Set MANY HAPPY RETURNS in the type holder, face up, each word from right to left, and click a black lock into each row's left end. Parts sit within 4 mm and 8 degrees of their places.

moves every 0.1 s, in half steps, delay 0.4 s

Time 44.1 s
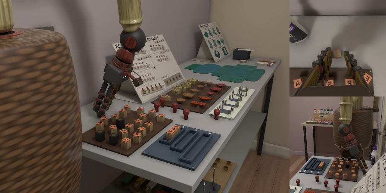C518 R464589487458588523547500588034e476426446

R500496494506500511500
hold
hold
R499496498
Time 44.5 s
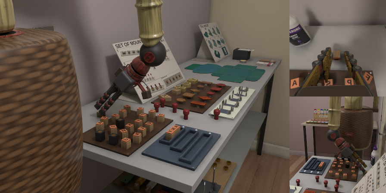C518 R466588486440573533548499588035e488435440

hold
R501498497500500500497
R499504496
R496512495498498501500
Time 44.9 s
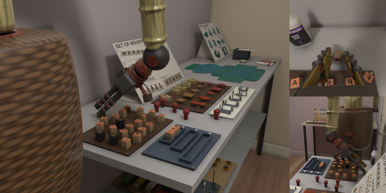C518 R466587486438571534548499588035e490438439

R494516496
R494514500499500498479
R494508500
R494504500
R497502499
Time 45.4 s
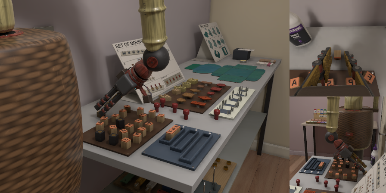C518 R466589485437571533547500588032e490439440

hold
hold
R499494498500500500500
R499488498
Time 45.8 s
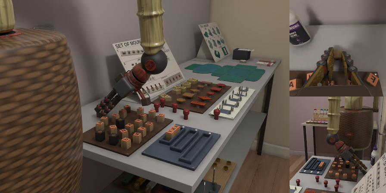C518 R464591486438571533547500588020e490441441

R499480498494506500500
R499478498488516502500
R498480501475530502500
R497484503463544504500
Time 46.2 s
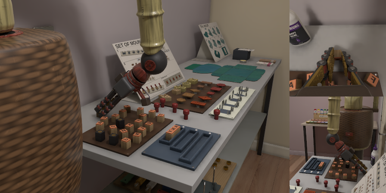C518 R464591486438571533547500588019e490441441

R498486505449558505500
R498490507441566506500
R500492506439568506500
R502492506441568506500
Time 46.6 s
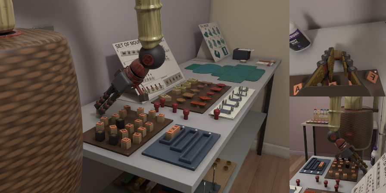C518 R464588486440573533554506584019e488436441

R502494506444564504500
R501496504449560505500
R501496504449560505500
R501498502449560505500
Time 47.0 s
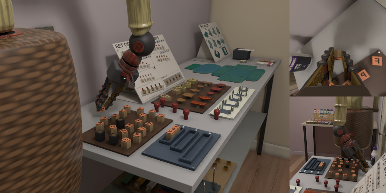C518 R464586488452584526585536539019e481427445

R503498503449560505500
R503498503449560505500
R505500502446564504500
R504502501444564504500
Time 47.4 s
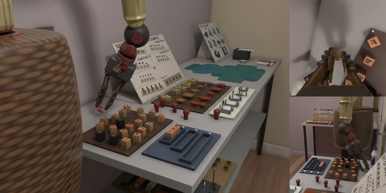C518 R464586489458589515589544490019e476424450

R504506501447562506500
R504508501453556504500
R504510499465542502500
R501510497477528501500
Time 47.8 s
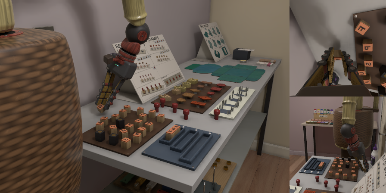C518 R465586491457590497568530433019e475427454

R499510496490514501500
R499508498498506501500
hold
hold
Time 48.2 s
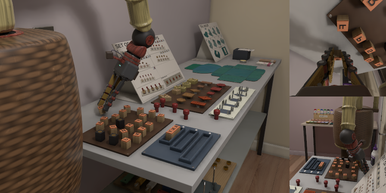C518 R466589492451586485536504407019e476436457

hold
hold
R501500497
hold
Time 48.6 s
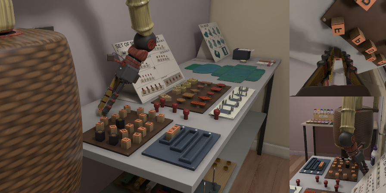C518 R466591492450585484529500404019e477439457

R501496497
hold
hold
R499496496
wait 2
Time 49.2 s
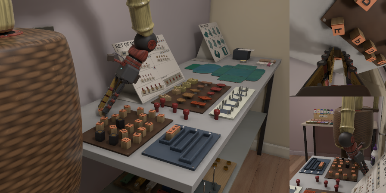C518 R466591492449585485529500404019e477439457

R501496497500500500510
hold
hold
hold
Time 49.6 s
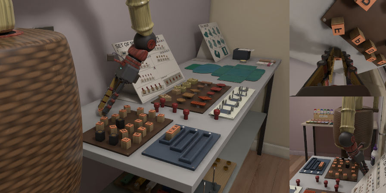C518 R466591492450585485529500404019e477439457

hold
hold
hold
hold
R499496496
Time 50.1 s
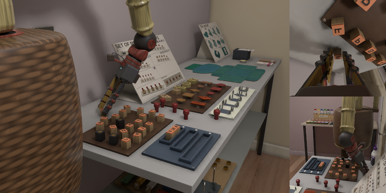C518 R466591492450585484529500404029e477439457

R497494497502500493500
R494492496504500486500
R490488495507500478500
R487486494509500476500
R487486494509500471500
R490486495509500470500
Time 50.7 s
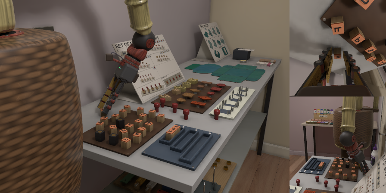C518 R466591492453587485529500404029e476438457

R490486495509500470500
R487488494509500470500
R489488493509500471500
R489488493508500474500
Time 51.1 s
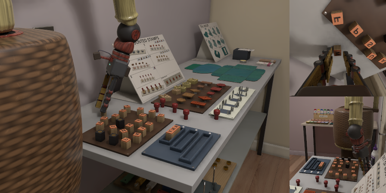C518 R463589491470595491529500404029e469428457

R494490494507500478500
R494492496505500484500
R497494497503500490500
hold
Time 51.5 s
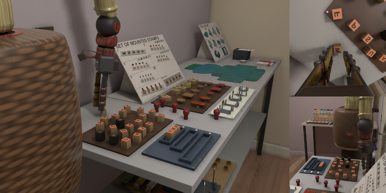C518 R461586490490599497529500404029e458419457

hold
hold
R501500497
R501504497500498500500
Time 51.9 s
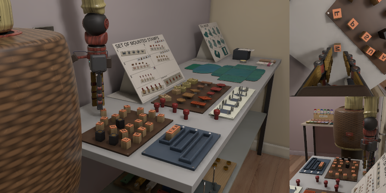C518 R459586490500600501529501404029e451416458

R501514497
R501520497500500500482
R501518496
R501510497
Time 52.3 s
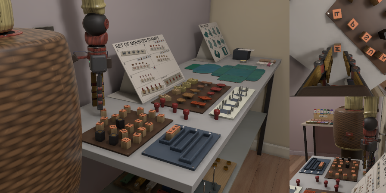C518 R459586490500600501529500404029e451416458

hold
hold
hold
hold
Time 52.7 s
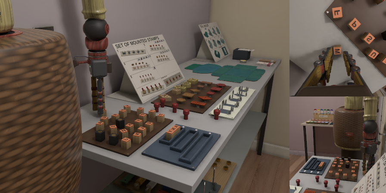C518 R460590490500600500529500404029e452420459

hold
hold
R501484497
R501468497
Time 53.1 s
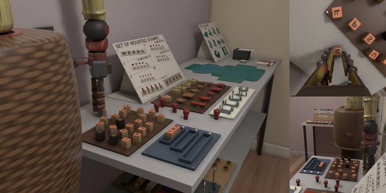C518 R460591490500600500529500404020e452421460

R499450498
R504444494
R529454486500512500500
R558470472498530501500
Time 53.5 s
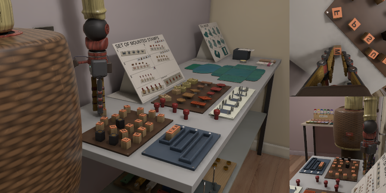C518 R460589490500600500529500404019e452420459

R581482464499556503500
R587488459500578500500
R589492459499594498500
R587492459499600498500
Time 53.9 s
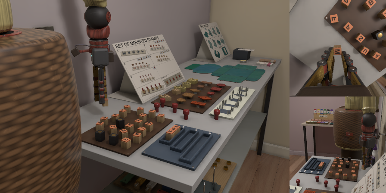C518 R463580488500600501523500403019e452411455

R587494459499602498500
R587496457499604498500
R589498457497604499500
R589498459497602499500
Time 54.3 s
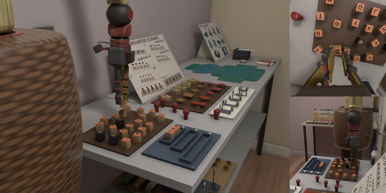C518 R482578480499600500466500406019e466409449

R589500459499602498500
R589502459499602498500
R589504459499598498500
R587506459497590499500
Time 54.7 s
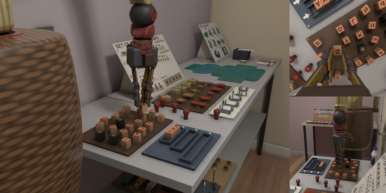C518 R501577472499600500411499455019e479409442

R576510463499568498500
R562516470499542498500
R534522482499520498500
R511526494
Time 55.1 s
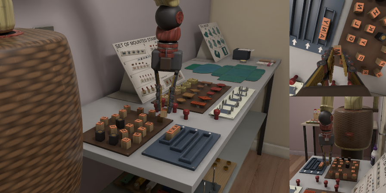C518 R520579464499600500403499526019e491412434

R497518499
hold
hold
hold
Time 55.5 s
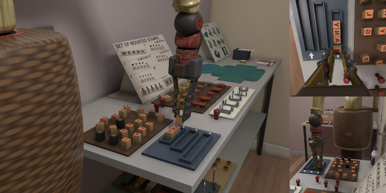C518 R531583458499600500414499552019e500417429

hold
hold
R498498501
R497496503
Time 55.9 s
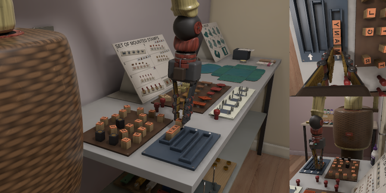C518 R531585458500600500414500551019e500419430

hold
hold
hold
R497500492
R496500489
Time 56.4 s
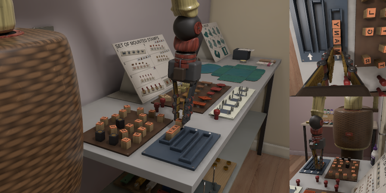C518 R531585459499600500414500551019e500419430

R494500489
R495498491
R496502493
R499504498
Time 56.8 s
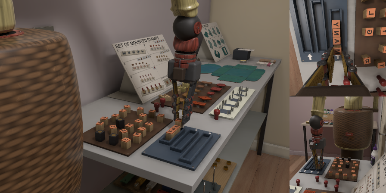C518 R530585458499600500414500551019e500419430

R500508500
R500508500
R500508500
R500506500
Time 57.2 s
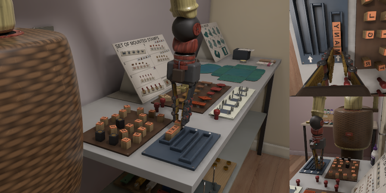C518 R530586457500600500414500551019e501419430

R500502500
hold
R497498499
hold
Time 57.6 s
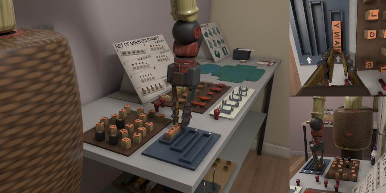C518 R530588457499600500414500551019e501421430

R497498499501500497510
R499498498500500500507
R499498498500500500500
hold
hold
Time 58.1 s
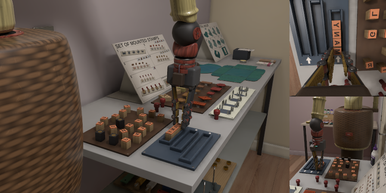C518 R530589457500600500414500551019e501422430

hold
R497492499
R497476499
R495460498500498500500
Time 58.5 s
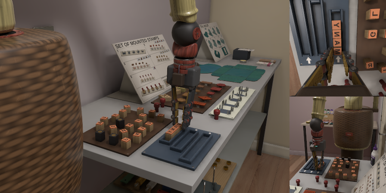C518 R530589457500600500414500551026e501422430

R481460494500488500500
R462470488500474500500
R452482485500450500500
R448486484500428500500
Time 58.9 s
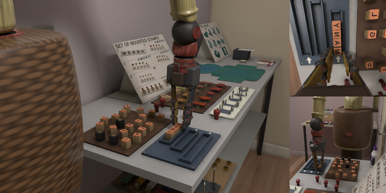C518 R530588457500600500414500551026e501420430

R447492482501412502500
R450492483501404502500
R447494482500400500500
R447494482500400500500
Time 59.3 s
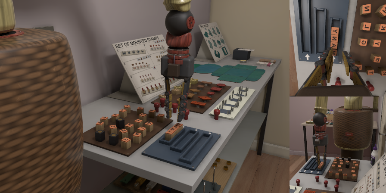C518 R525581456500600500408500539026e497413429

R449496480500400500500
R449496482501400502500
R449496482501400502500
R449496482500400500500
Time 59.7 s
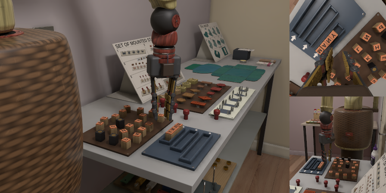C518 R513580452500600500406501467026e492410430

R447498482500400500500
R449500482500402500500
R449502482501408502500
R451504481501418502500
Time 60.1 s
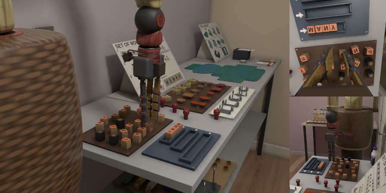C518 R502580449500600501452501412026e488408431

R456506483501440502500
R466508486500462500500
R480506490500482500500
Re514508527
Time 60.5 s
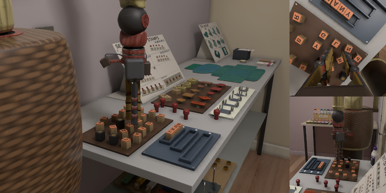C518 R491580445501600501521500402026e483407434

Re517504526
Re520504527
R501498496500500500500
hold
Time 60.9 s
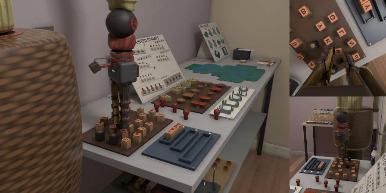C518 R484582443500600501550501413026e479408436

R499504498
R499514498
R499524498
R501526496
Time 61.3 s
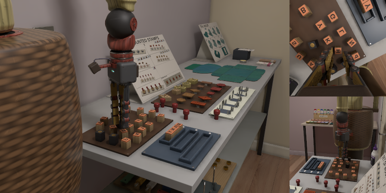C518 R484582443500600501550501414026e479408436

R501522496500500500485
R501514497
R499506498
hold
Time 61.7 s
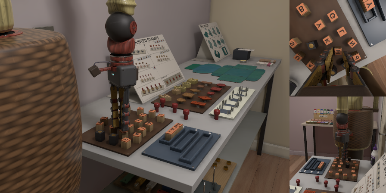C518 R484585443500600501550501414026e480411437

R499498496
hold
hold
hold
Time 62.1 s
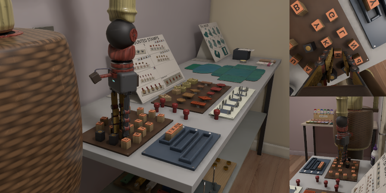C518 R484589443500600500550501414024e481415438

hold
hold
hold
R501498496
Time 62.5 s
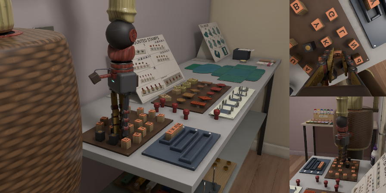C518 R484589443500600500550501414020e481415438

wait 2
R501498497
hold
R501496497
R499486498
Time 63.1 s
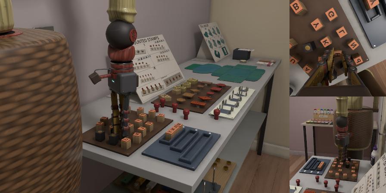C518 R484589443500600500550501414019e481415438

R499474498
R499460498
R506452498
R532458500500494500500
R563468504500486500500
R593482506500476500500
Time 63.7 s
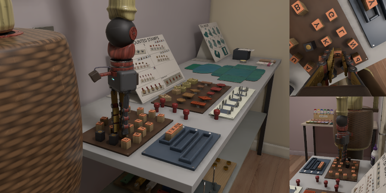C518 R484587443500600500550500414019e481413437

R614488511501468502500
R624492510501466502500
R624496510500464500500
R618502506499464498500
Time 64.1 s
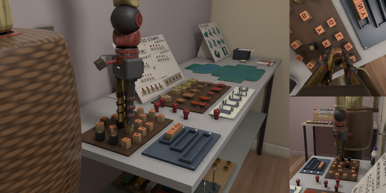C518 R490579443501600501555500416019e483406433

R613504510501466497500
R596510507501472497500
R572518505501480497500
R537526502499488498500
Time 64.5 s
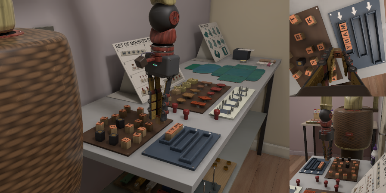C518 R515578446499600500573501431019e495407426

R509526501
R496516499
R496504499
hold
